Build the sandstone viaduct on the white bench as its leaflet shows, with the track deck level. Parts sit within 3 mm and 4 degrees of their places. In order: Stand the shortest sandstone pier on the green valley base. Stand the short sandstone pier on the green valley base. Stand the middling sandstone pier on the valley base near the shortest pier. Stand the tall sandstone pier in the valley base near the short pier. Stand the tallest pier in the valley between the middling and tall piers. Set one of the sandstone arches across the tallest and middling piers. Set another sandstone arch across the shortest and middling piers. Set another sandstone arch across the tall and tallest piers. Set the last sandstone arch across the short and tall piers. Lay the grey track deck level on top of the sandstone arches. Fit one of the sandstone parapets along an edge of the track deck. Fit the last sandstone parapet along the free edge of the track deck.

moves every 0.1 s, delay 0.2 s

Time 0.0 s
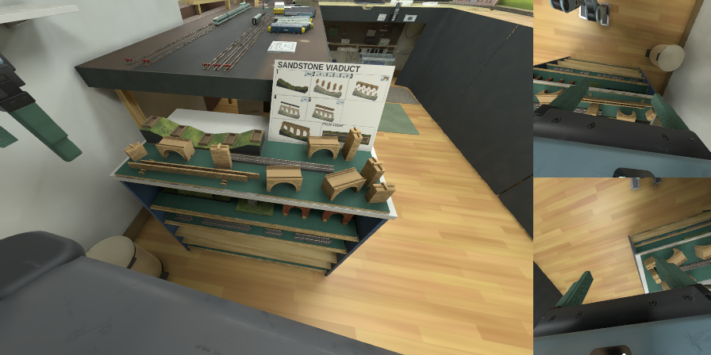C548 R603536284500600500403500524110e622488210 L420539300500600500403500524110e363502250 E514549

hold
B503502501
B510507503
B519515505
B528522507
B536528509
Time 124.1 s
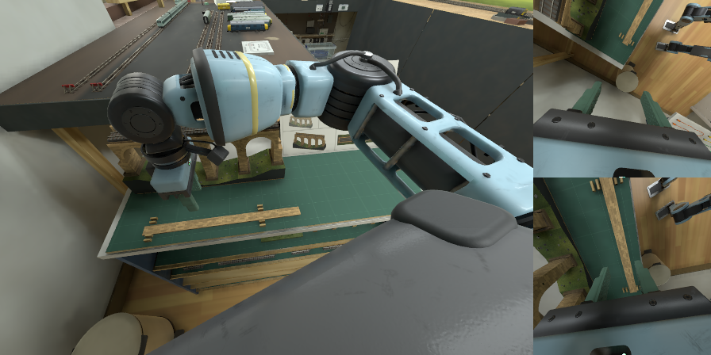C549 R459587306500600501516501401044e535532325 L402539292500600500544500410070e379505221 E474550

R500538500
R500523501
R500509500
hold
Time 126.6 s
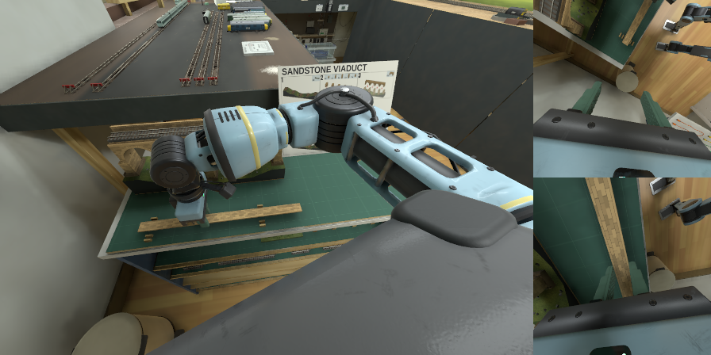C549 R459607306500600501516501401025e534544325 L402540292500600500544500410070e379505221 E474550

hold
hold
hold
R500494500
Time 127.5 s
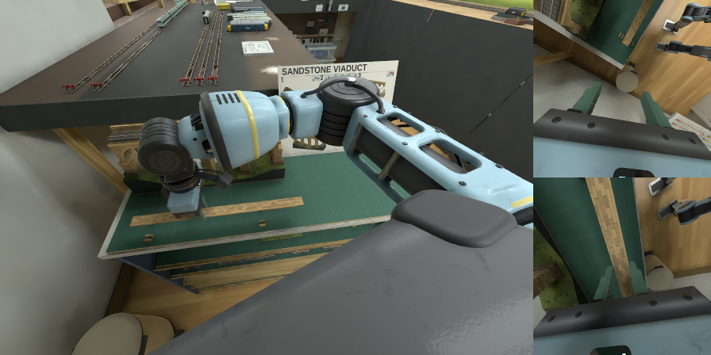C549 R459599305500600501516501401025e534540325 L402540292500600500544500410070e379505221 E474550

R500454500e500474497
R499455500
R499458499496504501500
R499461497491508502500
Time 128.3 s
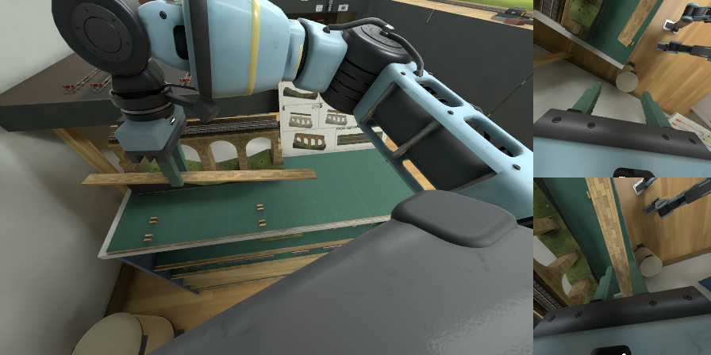C549 R459563305497599490506491401025e536524324 L402540292500600500544500410070e379505221 E474550

R494479506486512503500e504499502
R491482511486512503500e502500501
R489487515486513503500
R488494517486513503500 L501500500500501500470
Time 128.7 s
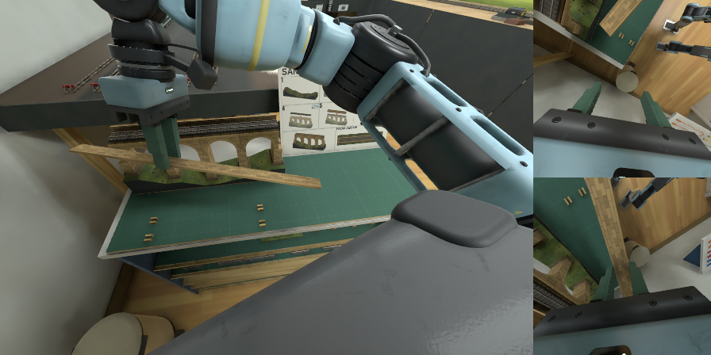C549 R457553305489595471489470405025e538524324 L402540292500600500544500410070e379505221 E474550

R487496518486512503500 L505499502501501500500
R487497519486512503500 L510500504502502500500
R487499519487513503500 L517500506505506500500
R487499520487513504500 L522499508509511499500
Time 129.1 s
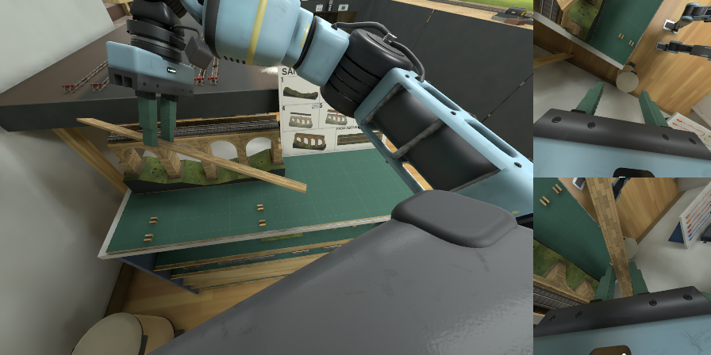C549 R453549311479588457475453416025e537527325 L402540292500600500543500410063e379505221 E474550

R487501521488511503500 L522498509511514499500
R487503521490509502500 L519499508512514499500
R490505514494506501500 L518499508512514498500
R495506507 L519499508512515498500e495508497
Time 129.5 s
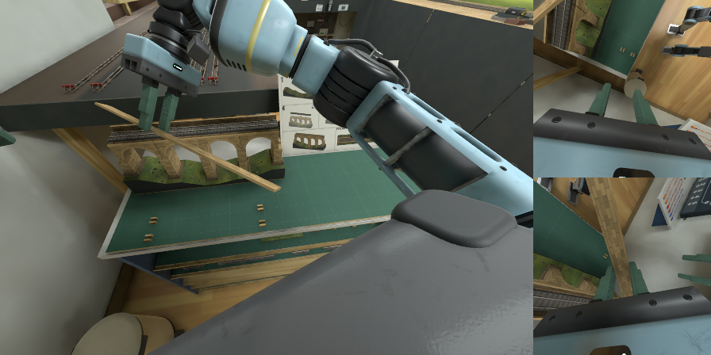C549 R446548321465575444463434435025e534532324 L411539295502599512530511405040e379505221 E474550

L520498507511515499500e495508497
L520498507511514499500e496507498
L519498508512514499500
L519499507512515499500
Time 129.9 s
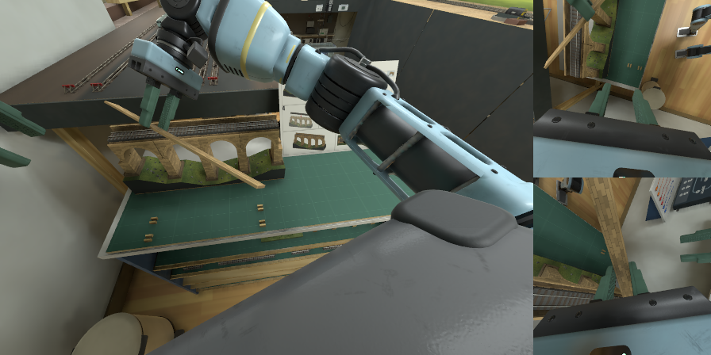C549 R444550325461572442460430441025e532533324 L418539298507596526512526404040e377507220 E474550

L519498507512515499500
L520498507511514498500
L520498507511514498500
L520498507512514499500
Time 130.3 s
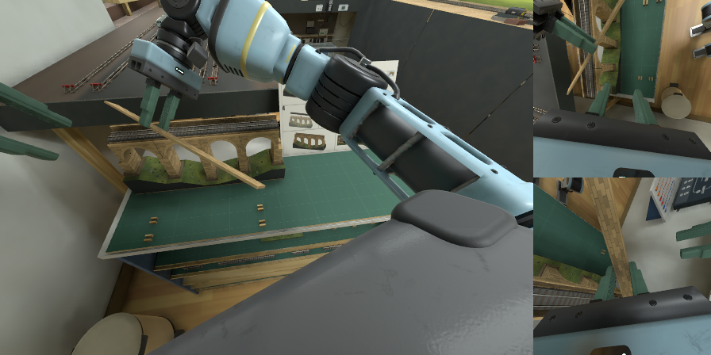C549 R444550325461572442460430440025e532533324 L427538302516589542490544411040e376510218 E474550

L520499507512514499500e496512502
L520499508511515499500
L520502509511515499500
L522505511511514499500
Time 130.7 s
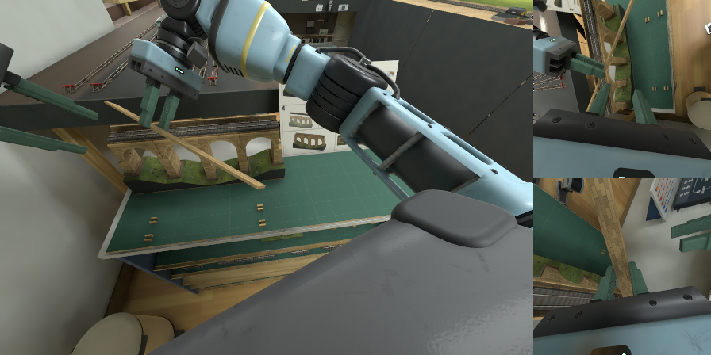C549 R444550325461572442460430440025e532533324 L436537305527580553473559424040e374513219 E474550

L522510514508510499500
L520514515504505499500
L513512512502502499500e504507514
L506507507
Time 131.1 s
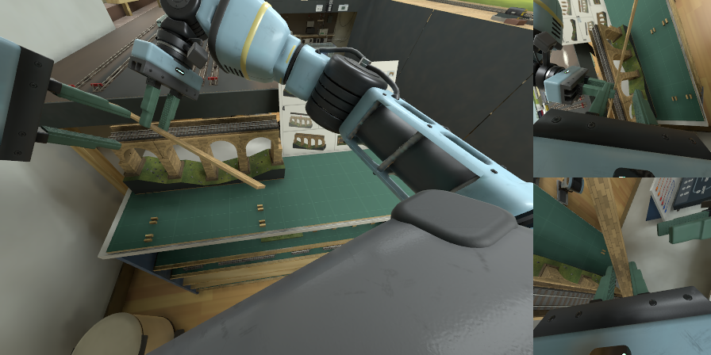C549 R444551325461572442460430440025e532533324 L445539310539572557461569440040e374517222 E474550

R500500500 L502503502
hold
L500500500
hold
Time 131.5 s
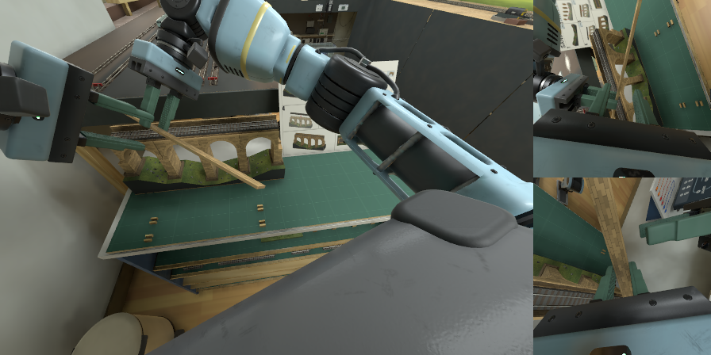C549 R444551325461572442460430440025e532533324 L449543314541571558460571442040e376519226 E474550

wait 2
L501503504
L503506508500499499500
L506510511
L508512512
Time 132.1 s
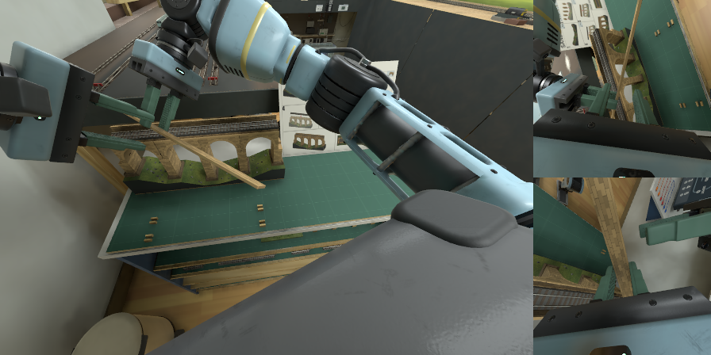C549 R444551325461572442460430440025e532534324 L449543314540571558460571442040e376519227 E474550

L507511509
L504507506
hold
hold
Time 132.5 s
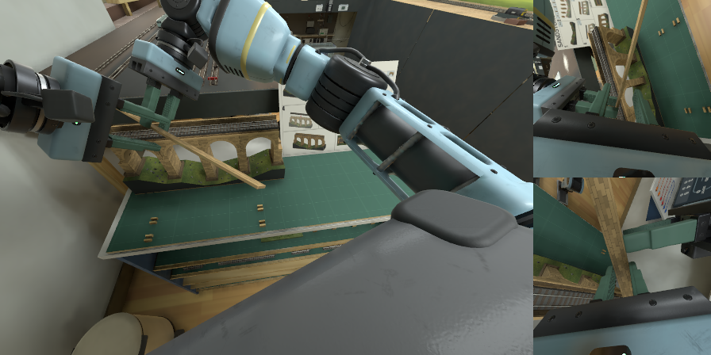C550 R444551325461572442460430440025e532534324 L451548319540570558461571441040e378520231 E474550

L500500500500500500460
L500500500
hold
hold
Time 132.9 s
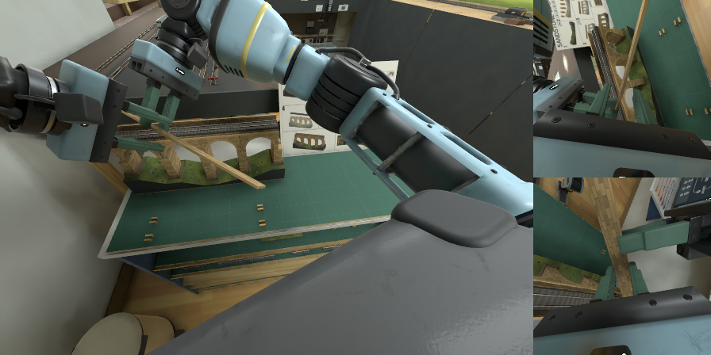C549 R444551325461572442460430440025e532534324 L452549320541570558461571441040e378521232 E474550

hold
hold
hold
hold
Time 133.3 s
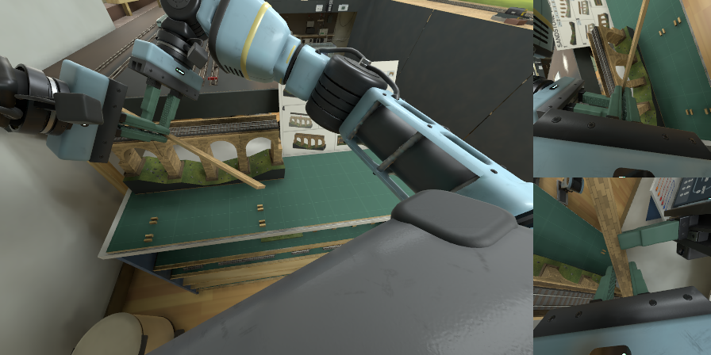C549 R444551325461572442460430440025e532534324 L452549320541570558461571441004e378521232 E474550

R500500500500500501519
hold
R500500500500500500500
hold
R501498502
R504494505
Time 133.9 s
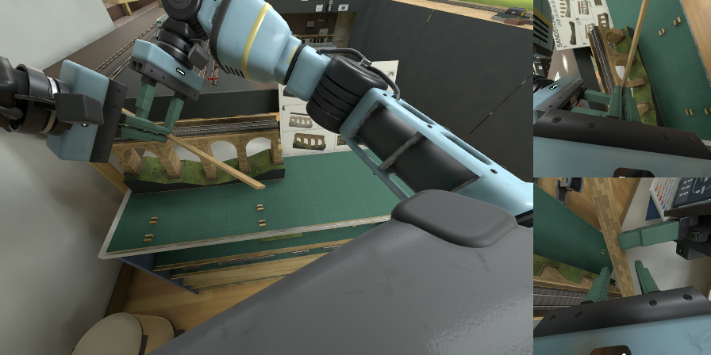C549 R444551325460572442461430440044e532534324 L452549320541570558461571441004e378521232 E474550

R508486511
R512478518
R516473522
R520472524
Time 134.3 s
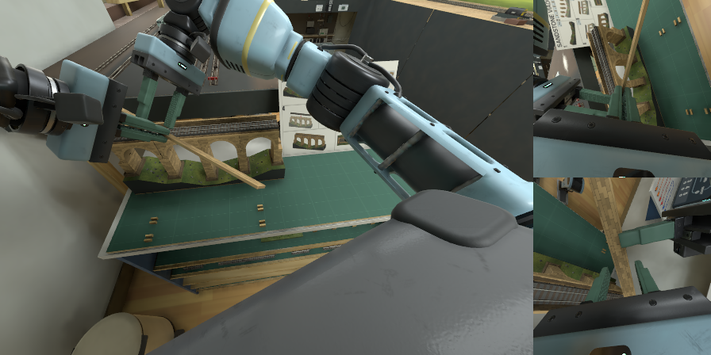C549 R446548328461572442460430440044e532532324 L452549320541570558461571441004e378521232 E474550

R526480525503500497500 L497500499
R533493523509500494500e514483502 L492499498e499501498
R536502521513500491500e525487506 L484499496497497500500e496501492
R537504521515500490500 L475499494494492500500e495499489
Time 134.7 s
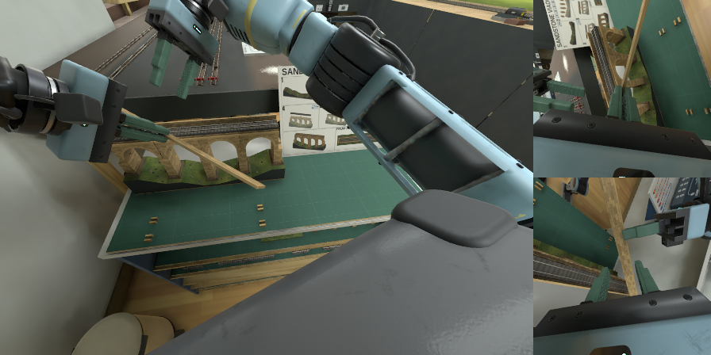C549 R454537338462573443459432439044e531524322 L451549320541570558461571441004e378521231 E474550

R535504520515500490500 L470499492491488501500e496494488
R534502520516500489500 L470498492489487502500e499492493
R535504520516500489500 L472500493488486502500
R535502520516500489500 L473500494488485501500
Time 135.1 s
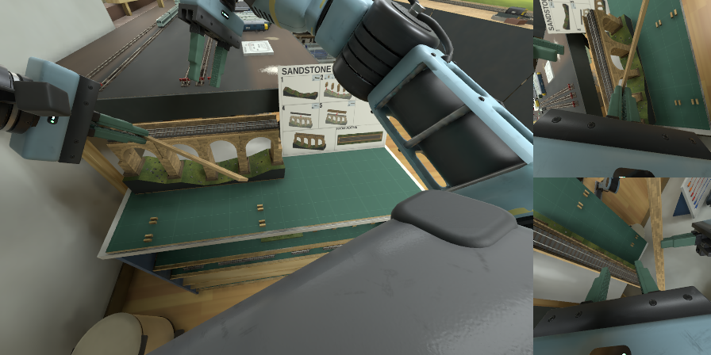C550 R468538346471586458452449428044e541518324 L443548317536574557466567434004e376520227 E474550

R535503520516500489500e522489501 L474501492488485501500
R534501520516500489500e523485498 L474499492488486502500
R534502520514500490500e523488498 L473499492488486502500
R533501519512500492500e522492499 L474499493488486501500
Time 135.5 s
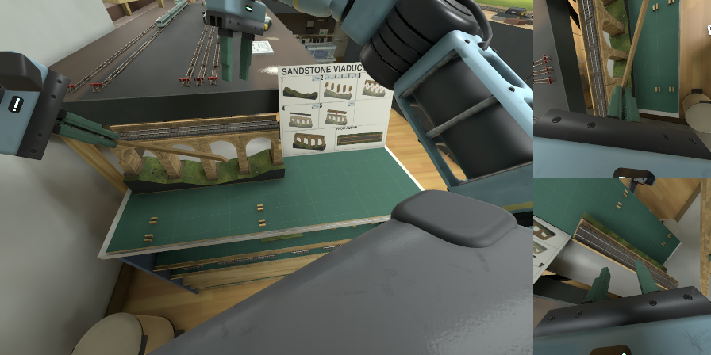C549 R483539354486597480446475420044e551514325 L431548314523584549481553418004e376516225 E474550

R527501515508500495500 L474500492488486501500
R516500509 L474499492488486502500
R507501504501500499500 L474498492488486502500
L474498492488486502500
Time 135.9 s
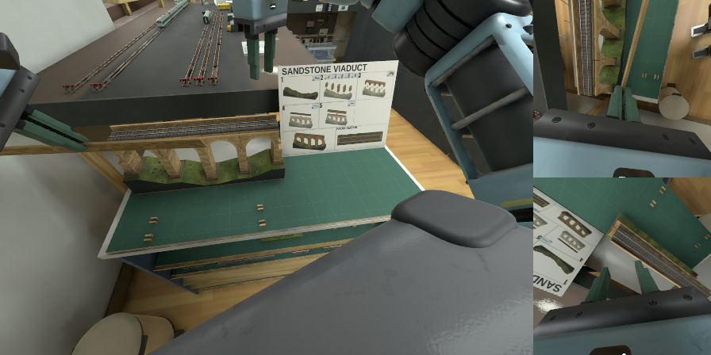C549 R498540363499600501444500417044e561511324 L419548310512593535501535406004e377513224 E474550

L474499492489486502500e503497504
L475498491489486501500e503498505
L474499491488485501500e504497505
L472499491488485502500e504497505
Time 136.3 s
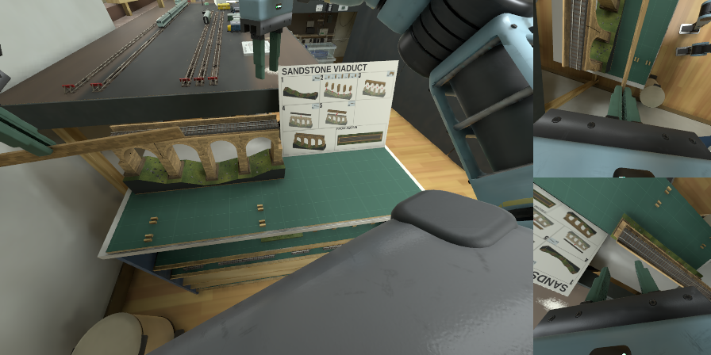C549 R500540365500600502444501417044e562511324 L408547306504598520520518404004e379510225 E474550

L472503491490488502500
L473511492493492501500
L479514494497496500500
L490511497499499500500
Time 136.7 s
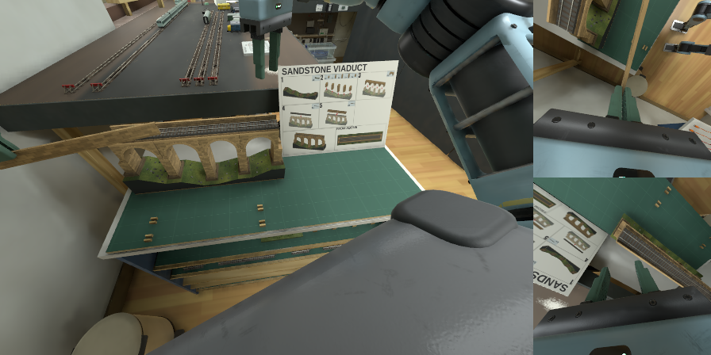C549 R500540364500600502444501417044e562511324 L396547302500600503540503408004e380509227 E474550

L498506500
hold
L500500500
hold
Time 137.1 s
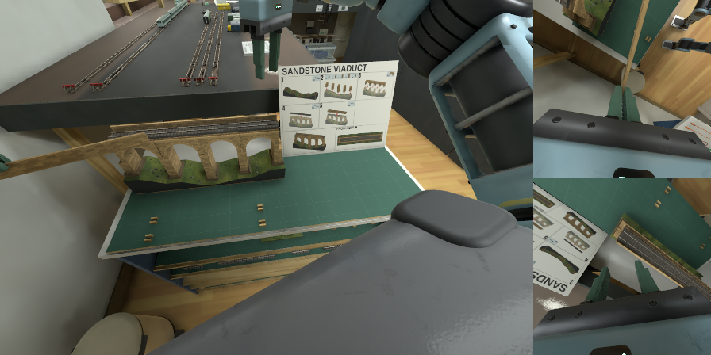C549 R500540364500600501444501417044e562511324 L391552301500600500543500410004e378511226 E474550

hold
B500498498
B501493491
B502486480
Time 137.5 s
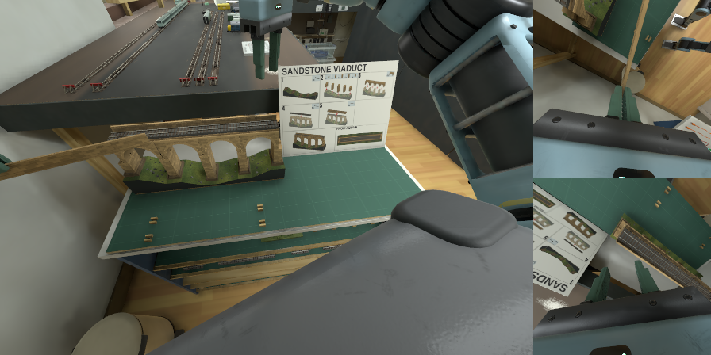C549 R500540364500600501444501417044e562511324 L390552301500600500543500410004e378511226 E474550

B503479470
B503473462
B503469457
B503467454
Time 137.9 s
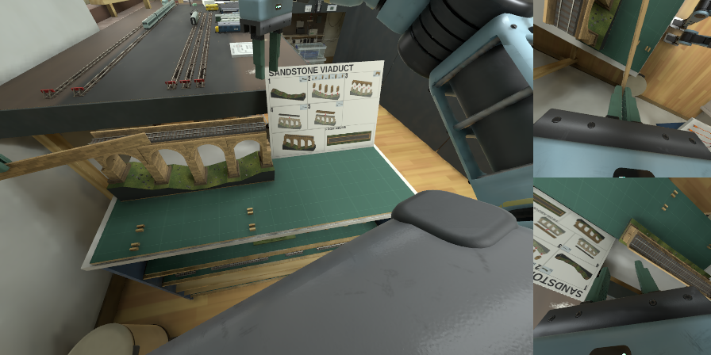C549 R500540364500600502444502417044e562511325 L391552301500600500543500410004e379511226 E474550

B503467453
B503468454
B503471459
B502476466
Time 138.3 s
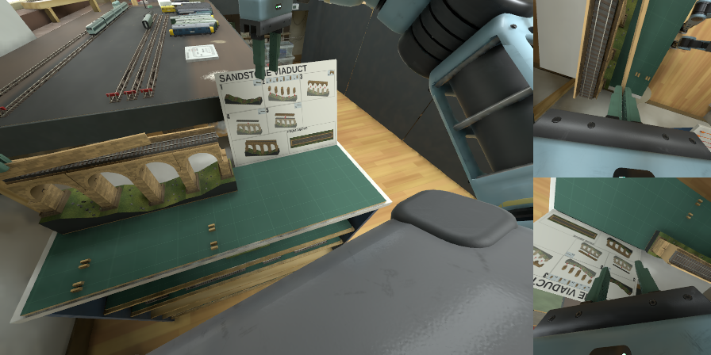C549 R500540364500600501444501417044e562511324 L391552301500600500543500410004e378511226 E474550

B502482474
B501489483
hold
hold
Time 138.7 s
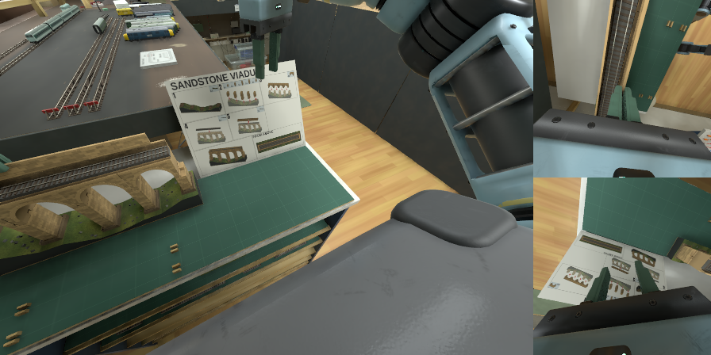C550 R500540364500600501444501417044e561511324 L390552301499600500543500410004e378511226 E474550

B500500500
E510500
E533500
E565500
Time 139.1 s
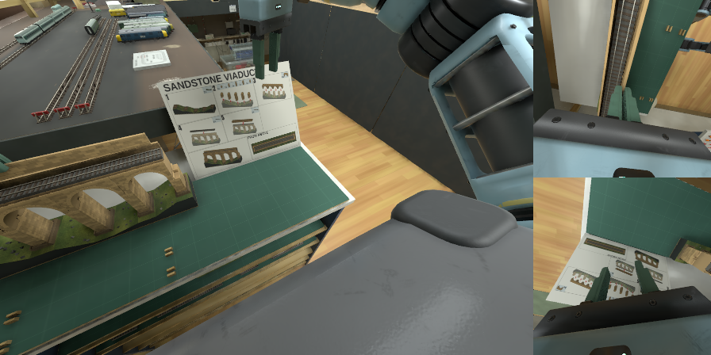C549 R500540364500600502444501417044e562511325 L390552301500600500543500410004e379511226 E474550

E599500
E625500
E639500
E639500
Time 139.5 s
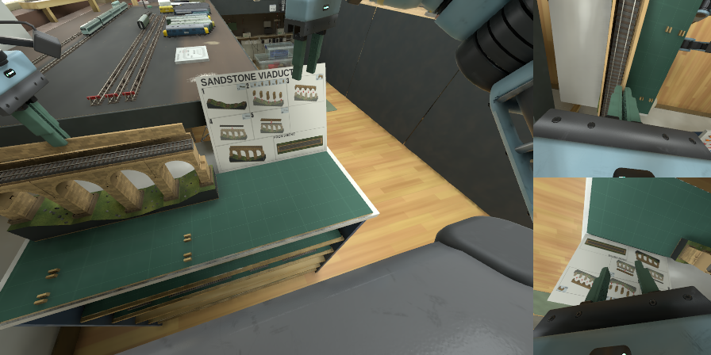C549 R529540361501600501427501431044e581511309 L408552323500600500522500402004e380511253 E487550

E624500
E596500
E560500
hold
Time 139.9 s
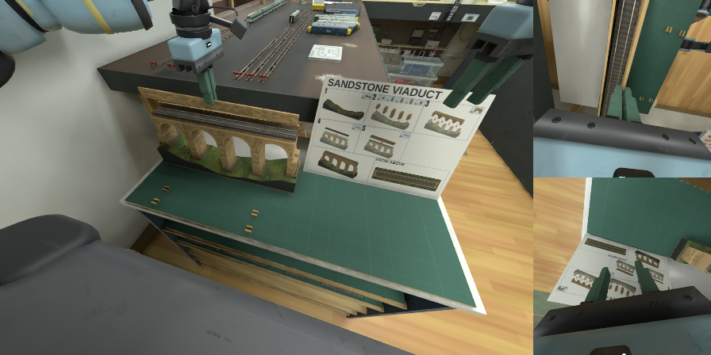C550 R596540323501600501402501483044e610511251 L474552358500600500464500407004e412511315 E521550

hold
hold
hold
hold
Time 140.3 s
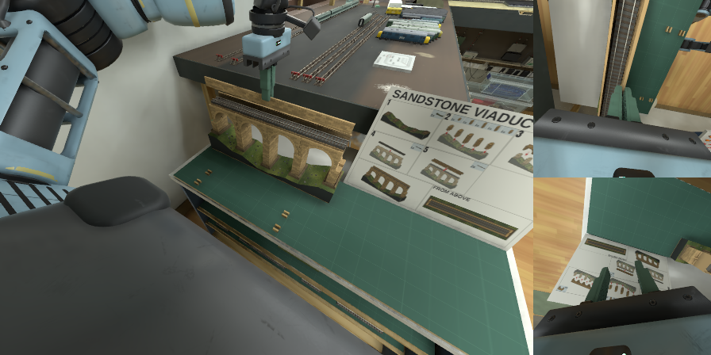C550 R613540302501600501400501503044e612511228 L501552361500600500446500416004e431511332 E532550

hold
L499509498
L498518497
L498522498
L499520499
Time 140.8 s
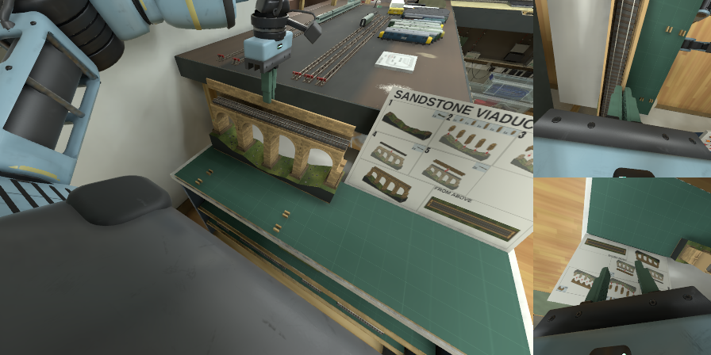C549 R613540301501600501400501504044e612511228 L501554361500600500446500416004e431511332 E533550

L500512499499500500500
L500504500
hold
hold
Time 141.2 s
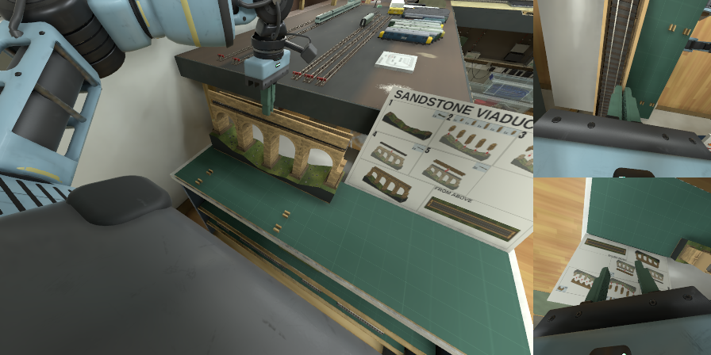C550 R613540301501600501400501504044e612511228 L501562360500600500446500416004e429514333 E533550

L500502500
L500505499500499500500
hold
L499501500
hold
